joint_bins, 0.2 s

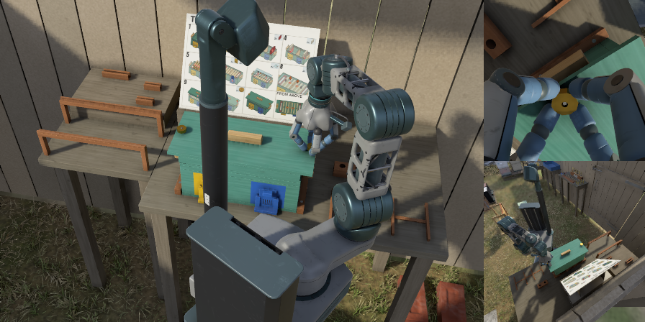R joints 17 -75 -6 119 0 67 -72, 370 195 191, 0 0 -100, -65 76 0, 22, tips 0 -20 156, 20 0 156, 0 21 156, -20 0 156. Torso joints 574. Base. Camera -606 -364 1223, 54 46 -70, 66 -75 2

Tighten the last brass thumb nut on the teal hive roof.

146 107 142 114 129 130 210 12 128 129 128 127 128 128 128 128 128 129 128 128 128 128 128 128
